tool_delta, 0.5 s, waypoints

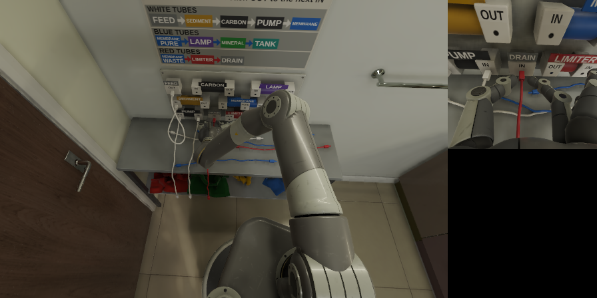R -51 885 665, 7 42 90, 100 0 -8, 20, tips 0 -22 176, 30 123 158, 0 21 178, -30 124 158. Base. Head 22 60. Camera 1780, 0 86 50, 100 0 0

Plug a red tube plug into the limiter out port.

R516509394491470492501t500500500i500501500m500500500r500501499 B500500500
